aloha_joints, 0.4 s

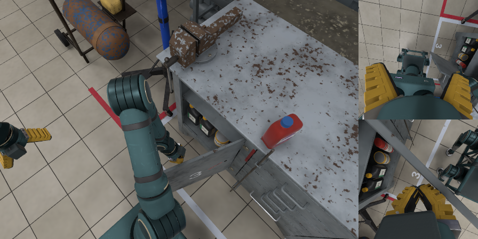R joints 7 40 -37 141 99 -14 15, 233 -389 760, -30 -20 -93, -54 84 -1, 0. L joints -32 23 2 96 -18 74 41, 465 -11 1131, 0 0 -100, 0 -100 0, 87. Torso joints 56. Camera -13 -226 1772, 35 -25 -90, -67 -74 -5
[-0.565, 0.399, 0.038, 1.673, -0.314, 1.289, 0.723, 1.00, 0.119, 0.696, -0.643, 2.453, 1.720, -0.241, 0.266, 0.00, 0.056]

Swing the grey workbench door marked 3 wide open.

[-0.566, 0.395, 0.038, 1.678, -0.315, 1.286, 0.725, 1.00, 0.100, 0.709, -0.675, 2.469, 1.708, -0.216, 0.294, 0.00, 0.057]
